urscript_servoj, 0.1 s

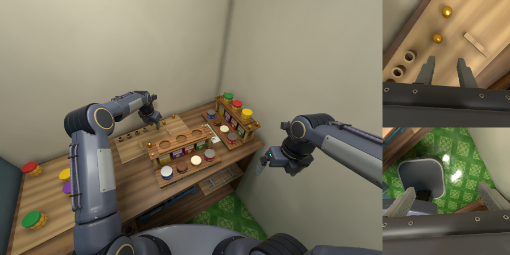R joints -22 -7 -23 120 -25 68 8, 310 -288 233, 0 0 -100, 0 -100 0, 110. L joints 3 57 2 57 -20 55 -17, 674 219 89, 20 -8 -98, -40 -92 0, 38. Torso joints 532. Base. Head 1 46. Camera 53 1 726, 69 1 -73, 1 -100 0
servoj([-0.3791, -0.1229, -0.4015, 2.0922, -0.4312, 1.1888, 0.1481]) # right
rq_move(0) # right
servoj([0.0499, 0.9959, 0.0374, 0.9981, -0.3486, 0.9620, -0.3016]) # left
rq_move(167) # left
set_torso([0.532])
set_base([0.000, 0.000, 0.0000])
set_head([0.0126, 0.8110])

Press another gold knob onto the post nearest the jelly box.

servoj([0.0684, 1.1183, 0.0409, 0.8226, -0.3328, 0.9685, -0.3031]) # left
set_base([0.000, 0.000, 0.0001])
